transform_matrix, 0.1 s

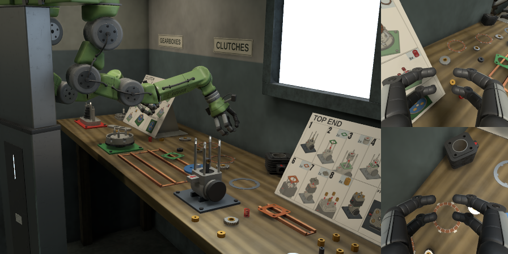R 533 -432 130, 32 -41 -85, -91 -38 -16, 28, tips 18 -22 130, 18 22 131, -18 22 131, -18 -22 130. L 569 60 137, 43 -68 -59, -84 -54 1, 28, tips 19 22 131, 18 -22 131, -18 -23 130, -18 22 131. Base. Camera -826 -1441 548, 72 66 -23, 68 -74 1
right matrix: 0.260 -0.910 0.324 0.533 -0.828 -0.382 -0.410 -0.432 0.497 -0.162 -0.853 0.130; gripper: 0.028; thumb: 0.018 -0.022 0.130; index: 0.018 0.022 0.131; middle: -0.018 0.022 0.131; ring: -0.018 -0.022 0.130
left matrix: 0.322 -0.842 0.433 0.569 -0.494 -0.540 -0.682 0.060 0.808 0.006 -0.589 0.137; gripper: 0.028; thumb: 0.019 0.022 0.131; index: 0.018 -0.022 0.131; middle: -0.018 -0.023 0.130; ring: -0.018 0.022 0.131
base: 0.000 0.000 0.000

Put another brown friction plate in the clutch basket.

right matrix: 0.151 -0.968 0.199 0.512 -0.944 -0.201 -0.261 -0.413 0.293 -0.149 -0.944 0.095; gripper: 0.027; thumb: 0.018 -0.021 0.130; index: 0.018 0.022 0.130; middle: -0.018 0.022 0.130
left middle: -0.018 -0.022 0.130
